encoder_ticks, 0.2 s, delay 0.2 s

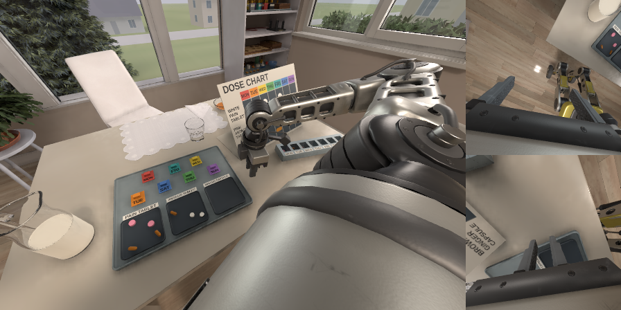R joints 101 94 -120 135 -105 77 -13, 269 -346 822, 0 -1 -100, -83 56 -1, 25. L joints 35 127 -3 129 136 -96 28, 221 337 1107, 0 0 -100, 0 -100 0, 110. Torso joints 359. Base. Head -48 46. Camera 94 -60 1233, 47 -52 -72, -74 -67 0
3194,3113,680,3579,855,2921,1901,25,2446,3496,2011,3512,3601,955,2369,110,359,0,0,2048,1501,2569

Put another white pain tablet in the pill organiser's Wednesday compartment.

3177,2840,675,3597,862,2874,2188,25,2446,3495,2010,3512,3600,955,2369,110,359,0,0,2048,1501,2569
